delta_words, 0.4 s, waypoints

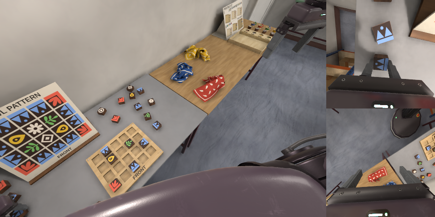R 382 233 396, 0 100 0, -96 0 -28, 110. L -597 692 -31, 0 100 0, 61 0 79, 39. Base. Camera 1516, 0 81 59, 100 0 0

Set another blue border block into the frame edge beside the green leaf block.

R right 0 L right 2 up 25 away 3 close 10 B500500500
